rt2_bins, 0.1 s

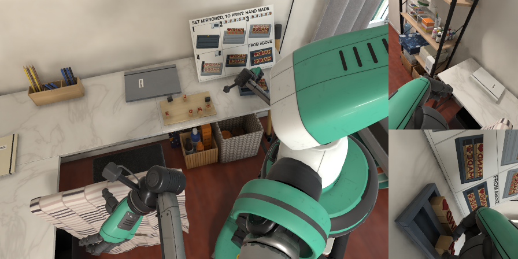R 334 -498 41, -50 -35 -79, 56 -83 1, 10, tips 16 30 125, 15 64 126, 7 45 63, -10 43 56, -22 42 51. L 410 394 378, 80 6 -60, 23 -95 22, 96, tips 15 12 123, 21 -106 124, 4 -106 125, -13 -107 122, -28 -104 102. Base. Camera 91 424 981, 33 -47 -81, -86 -51 -5

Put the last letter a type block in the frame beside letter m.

0 127 128 126 128 127 128 255 128 128 128 128 128 128 128 128 128 128 128 128 128 128 128 128 128 128 128 128 128 0 128 128 128 128 128 128 128 128 128 128 128 128 128 128 128 128 128 128
